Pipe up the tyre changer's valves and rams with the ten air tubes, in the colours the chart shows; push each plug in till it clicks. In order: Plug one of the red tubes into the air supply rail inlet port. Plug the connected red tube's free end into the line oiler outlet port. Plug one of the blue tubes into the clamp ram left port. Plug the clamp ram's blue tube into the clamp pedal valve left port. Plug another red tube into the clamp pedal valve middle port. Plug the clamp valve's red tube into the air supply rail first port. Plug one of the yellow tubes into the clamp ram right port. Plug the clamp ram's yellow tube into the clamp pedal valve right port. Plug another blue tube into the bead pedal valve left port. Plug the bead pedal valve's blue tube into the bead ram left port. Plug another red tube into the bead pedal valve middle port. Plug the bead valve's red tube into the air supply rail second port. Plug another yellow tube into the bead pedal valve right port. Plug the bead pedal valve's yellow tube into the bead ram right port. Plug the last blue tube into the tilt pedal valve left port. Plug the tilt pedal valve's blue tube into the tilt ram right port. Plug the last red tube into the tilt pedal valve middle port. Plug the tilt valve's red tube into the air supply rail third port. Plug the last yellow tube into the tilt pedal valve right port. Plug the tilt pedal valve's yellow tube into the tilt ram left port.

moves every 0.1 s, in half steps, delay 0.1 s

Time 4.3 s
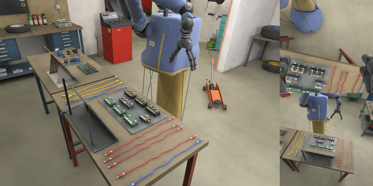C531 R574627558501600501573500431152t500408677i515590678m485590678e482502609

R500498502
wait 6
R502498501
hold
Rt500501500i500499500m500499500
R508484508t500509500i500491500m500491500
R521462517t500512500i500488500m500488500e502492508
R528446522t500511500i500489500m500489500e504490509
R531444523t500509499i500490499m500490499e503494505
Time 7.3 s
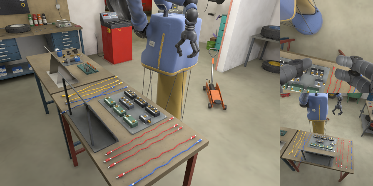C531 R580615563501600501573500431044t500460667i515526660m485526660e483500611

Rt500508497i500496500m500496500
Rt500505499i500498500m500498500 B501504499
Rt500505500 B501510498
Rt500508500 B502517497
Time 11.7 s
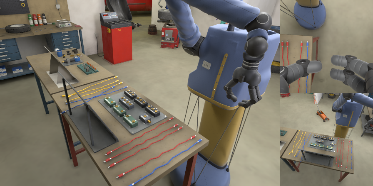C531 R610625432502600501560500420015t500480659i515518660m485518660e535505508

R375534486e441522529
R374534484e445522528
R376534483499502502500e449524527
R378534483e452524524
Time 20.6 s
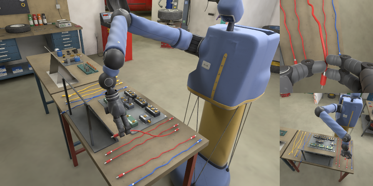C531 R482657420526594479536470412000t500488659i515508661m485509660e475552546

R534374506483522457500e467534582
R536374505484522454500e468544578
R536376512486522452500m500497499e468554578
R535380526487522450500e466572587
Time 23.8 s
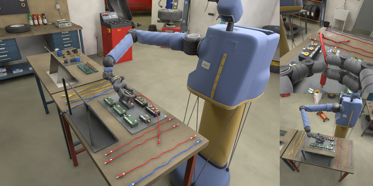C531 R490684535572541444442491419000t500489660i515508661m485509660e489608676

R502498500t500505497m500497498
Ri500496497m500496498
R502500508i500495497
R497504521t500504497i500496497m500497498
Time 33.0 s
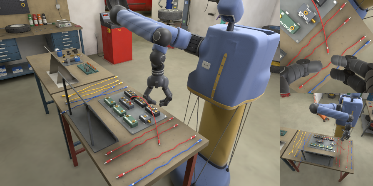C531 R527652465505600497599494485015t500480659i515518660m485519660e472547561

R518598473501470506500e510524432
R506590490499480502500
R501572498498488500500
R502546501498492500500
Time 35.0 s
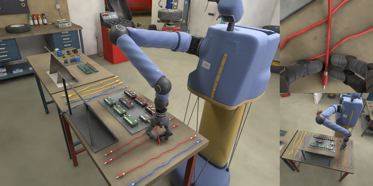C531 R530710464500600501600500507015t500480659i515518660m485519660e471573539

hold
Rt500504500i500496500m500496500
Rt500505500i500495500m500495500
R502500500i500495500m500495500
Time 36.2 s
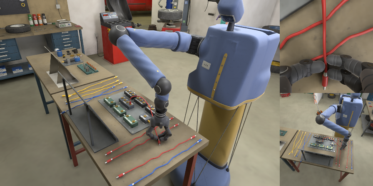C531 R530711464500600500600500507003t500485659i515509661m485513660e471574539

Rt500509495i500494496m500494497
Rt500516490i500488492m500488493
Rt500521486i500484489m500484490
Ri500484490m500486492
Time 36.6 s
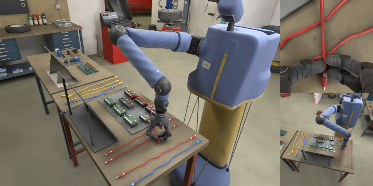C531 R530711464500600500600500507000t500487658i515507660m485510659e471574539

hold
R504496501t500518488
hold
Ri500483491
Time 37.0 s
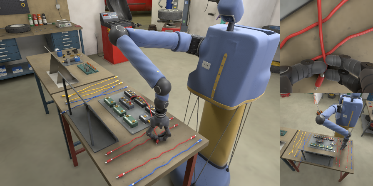C531 R530711464500600500600500507000t500489657i515507659m485507657e471574539

Rm500488493
R502492500i500483490
R502482500t500519487
R504472499e502476508
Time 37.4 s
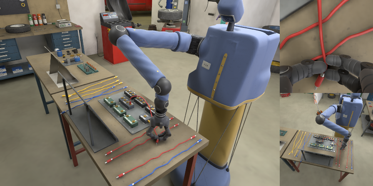C531 R530710464500600500600500507000t500489658i515507660m485507658e471574539

R502456500i500482490e504468509
R502448500e503466514
R502464500e499482513
R502486501m500488493
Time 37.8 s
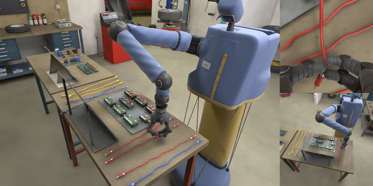C531 R530702464500600500600500507000t500489658i515507660m485507658e472567541

hold
hold
R504498499
hold
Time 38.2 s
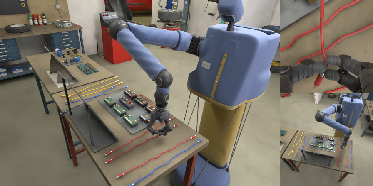C531 R530701464500600500600500507000t500489658i515507660m485507658e472566541

R503480503500504498500
R500448510498510492500
R497412519499518486500e486464578
R494386526500522482500e485454598
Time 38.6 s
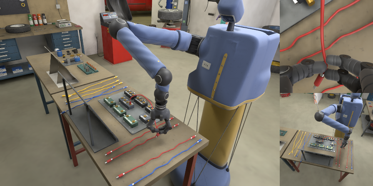C531 R530696465503600500600497503000t500489658i515507660m485507658e471564545

R496372526499524480500e487456606
R497366528500526477500e492462607
R494368532505532470500e492474615
R489372540507540463500e490492626
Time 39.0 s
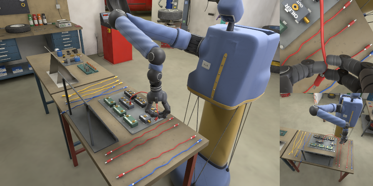C531 R529674470514599497598485488000t500489658i515507660m485507658e468554567

R488388550512546456500e486518633
R485406564517554446500e484548642
R482434568524558438500e483578640
R481462571532556436500e486594627
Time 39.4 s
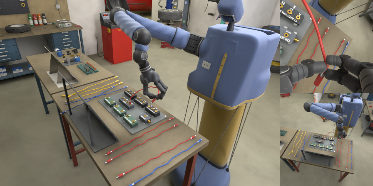C531 R526646481544589494578458453000t500489658i515508660m485506658e466556595

R484494568537552435500e492604607
R485518565542546436500e494610598
R486546561539538443500e503604578
R488574550535528452500e501594555
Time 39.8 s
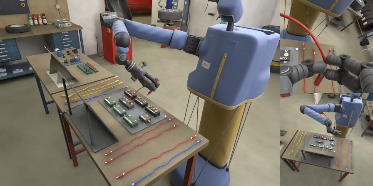C531 R523642494573567490536449422000t500489658i515508660m485507658e464577620

R495598536528518462500e499582527
R497618521518510475500e495570503
R500620510511506487500e497556486
R500606502e493546481
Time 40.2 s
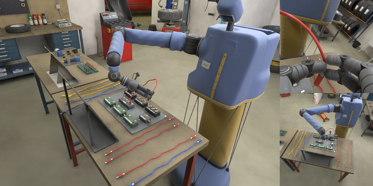C531 R521662505590542488504464407000t500489658i515508660m485507658e464595627

R502582500e495530481
R504564501e496520484
R502538501
R502514500
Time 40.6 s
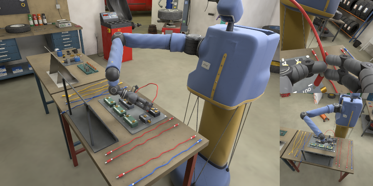C531 R521682505591540487502466406000t500489658i515508660m485506658e463603623

hold
hold
hold
hold
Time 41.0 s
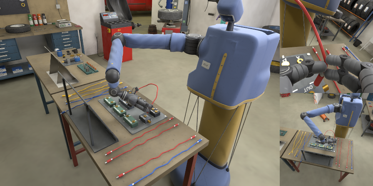C531 R521684505590541487502466406000t500489658i515507660m485506658e463603623

R490502500
R481504499
R487506499
R500506498
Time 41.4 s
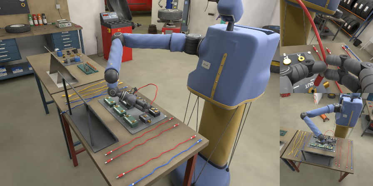C531 R519685505590541487502466406000t500489658i515507660m485506658e463603622

R506504499
hold
hold
hold
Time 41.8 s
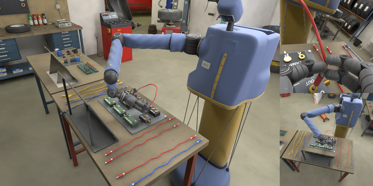C531 R518686505590541487502466406000t500489658i515507660m485506658e462603621

R501498498
R501502498
R504504499
R506504499
R506504499
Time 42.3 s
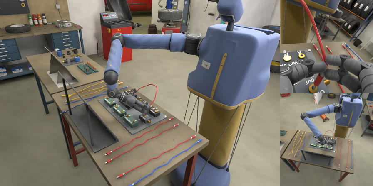C531 R518687505590541487502466406000t500489658i515507660m485506658e462604621

R504506499
R500502500
R496498501
R489496505
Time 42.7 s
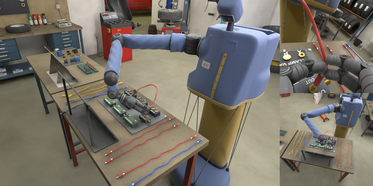C531 R519688505590541487502466406000t500489658i515507660m485506658e462604620

R481496507
R479496507
R481496507
R489500505t500518487
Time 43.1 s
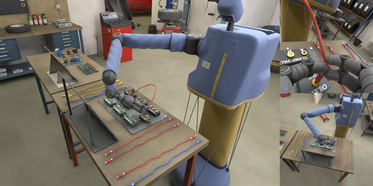C531 R515687506590541487502466406000t500489658i515508660m485507658e462603620

R498504500t500516489i500484491m500490494
Rt500514491i500486493m500492495
Rt500512493i500487494m500493496
Rt500510494i500489495m500495497
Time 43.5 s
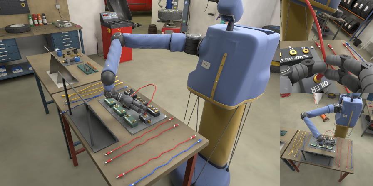C531 R513688506590541487502466406000t500489658i515508660m485507659e462602620

Rt500508495i500491496m500497498
R502502501t500505497i500493497m500498499
R503508503t500503498i500495498m500500499
R503514503m500499499
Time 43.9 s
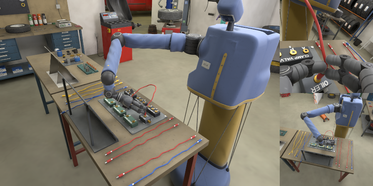C531 R513688506590541487502466406000t500489659i515508660m485508660e462602620

R502516501
R504518501
R504518501
R502518501
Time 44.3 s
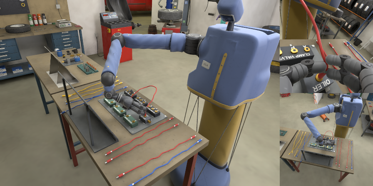C531 R513690507590541487502466406000t500489658i515508660m485511660e462603620

Rt500504498i500494498
Rt500505498m500495498
Ri500493498
Rt500506497
hold
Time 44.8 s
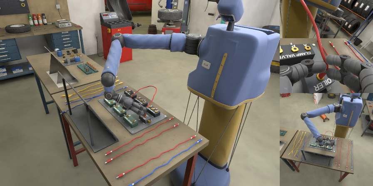C531 R513691507590541487502465406000t500489658i515508660m485511660e462604619

Rt500502498i500497498m500497498
R504506501t500496499i500505499m500503499
R504504501t500492500i500510500m500506500
R504500499t500492501i500511501m500507500e499494496
R496494499t500494502i500510502
R490484500t500498501i500506501
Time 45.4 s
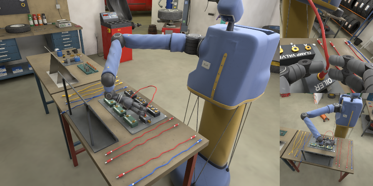C531 R513691507590541487502466406011t500483658i515515660m485516660e462603619

R484478504i500503500m500501500
R483474504i500499500
R486464510
R490456511
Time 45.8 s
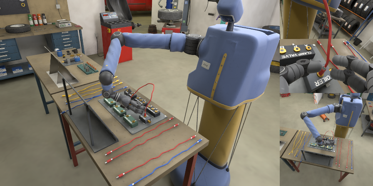C531 R509688507590541487502466406017t500480659i515521660m485519660e462600620

R496468507
Ri500499500
R504498499
R504498499
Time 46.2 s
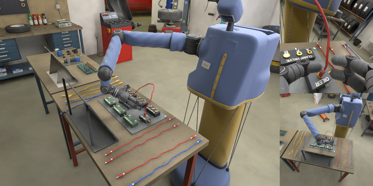C531 R507682509590541487502466406016t500480659i515519660m485519660e463597622

hold
hold
R480466503500500508500
R454432507502500516500e502436501
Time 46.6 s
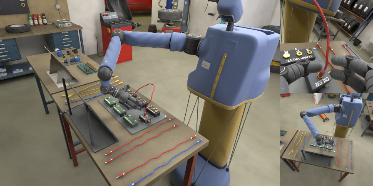C531 R507682510590541487502466406015t500480659i515518660m485519660e463597622

R444404508501500522500e507414504
R449390509502498524500e511408501
R460378506502498524500e515408500
R475374498501496522500
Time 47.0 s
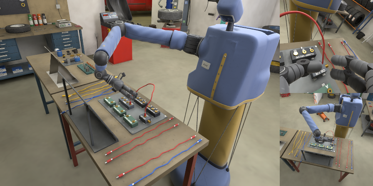C531 R494661511582555487508467406015t500480659i515518660m485519660e464582624

R490384469500494525500
R502404434499492527500e506418441
R507434397497492530500e509400411
R509464378497492530500e514396391
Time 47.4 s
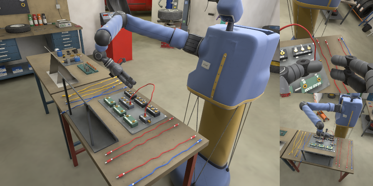C531 R491640502571570490517469407015t500480659i515518660m485519660e467565620

R509486372499492527500e510424384
R509498372499494527500e505456381
R508504374497494528500e507470381
R508506374496494526500e513472379
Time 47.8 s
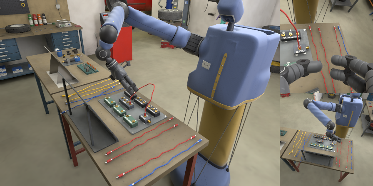C531 R492638475556582493529473408015t500480659i515518660m485519660e469547594

R510506374496494526500e522474373
R511506371497492528500e529474369
R511508370499492527500e536478365
R509506370499494527500e545478365
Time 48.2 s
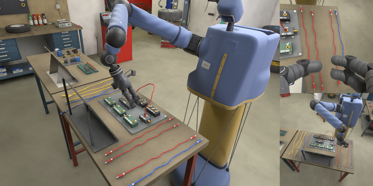C531 R493640448540591495540478411015t500480659i515518660m485519660e475540566

R509508372499494527500e555480365
R510508374499492527500e563486365
R510510374499490527500e570494361
R509516372499492527500e572510360
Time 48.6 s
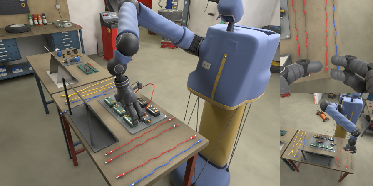C531 R494642424525597498547485413015t500480659i515518660m485519660e487535536

R509532378500492525500
R507552387500492523500
R505576404499492521500
R506596426500492516500
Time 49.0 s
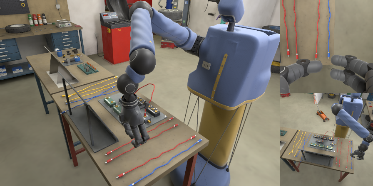C531 R494651395507600500555496417015t500480659i515518660m485519660e503538508

R503604454499494513500
R502602475498496507500e504566458
R500586492
R502564500499498502500
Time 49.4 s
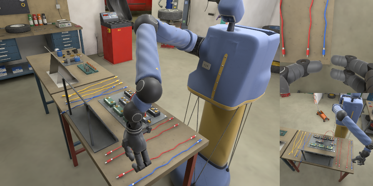C531 R495670386501600501559500419015t500480659i515518660m485519660e509551493

R500534502
R502512501
hold
hold
